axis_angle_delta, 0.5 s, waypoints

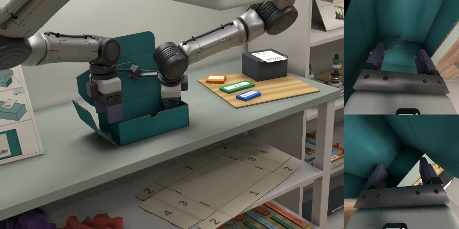R 413 -64 61, 48 -26 -84, 71 -45 54, 76. L 416 133 75, 0 0 -100, -100 8 0, 74. Base. Camera -766 697 603, 77 -50 -39, -56 -83 -5

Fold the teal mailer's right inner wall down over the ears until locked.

right position: -0.7 0.1 -0.6; rotation: 0.07 0.50 0.86 11.0; gripper: 7.4
left position: -0.3 0.2 -0.8; rotation: 0.81 0.31 -0.50 0.3; gripper: 7.4
base: 0.0 0.0 0.0
